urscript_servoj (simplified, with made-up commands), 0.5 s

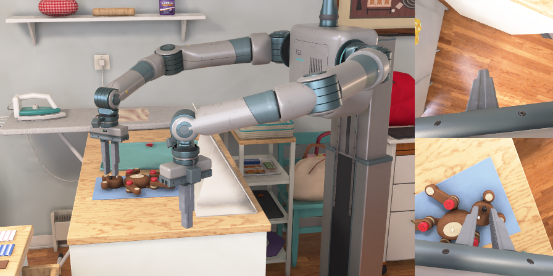R joints 86 26 -103 58 -86 75 -2, 768 -250 66, 0 0 -100, 57 -82 1, 24. L joints 90 34 -104 62 -83 77 -54, 756 330 109, 0 0 -100, -99 -15 0, 0. Torso joints 795. Base. Camera 1329 1540 736, -44 -85 -29, -89 46 -1
right: servoj([1.4933, 0.4508, -1.7993, 1.0205, -1.5003, 1.3044, -0.0407])
right: rq_move(208)
left: servoj([1.5699, 0.5926, -1.8191, 1.0854, -1.4557, 1.3496, -0.9393])
left: rq_move(255)
set_torso([0.795])
set_base([0.000, 0.000, 0.0000])

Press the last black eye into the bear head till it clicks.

right: servoj([1.5709, 0.7466, -1.8465, 1.4653, -1.5459, 1.2892, 0.0966])
left: servoj([1.5661, 0.5921, -1.8196, 1.0837, -1.4570, 1.3459, -0.9401])
set_torso([0.798])
set_base([0.000, 0.000, -0.0001])
